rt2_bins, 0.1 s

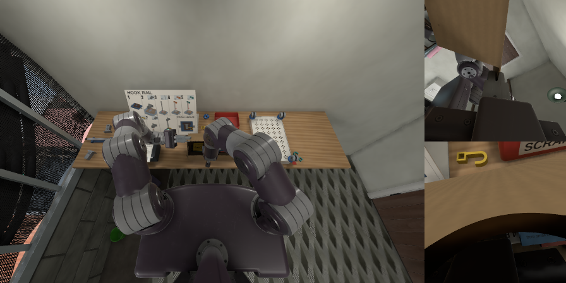R 478 12 33, 64 1 -77, 1 -100 0, 0. L 419 126 211, -9 -99 9, 68 1 73, 2. Base. Head 0 60. Camera 8 3 902, 50 0 -87, 0 -100 0

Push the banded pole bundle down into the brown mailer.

0 128 127 128 128 128 128 255 128 128 128 128 128 128 255 128 128 128 128 128
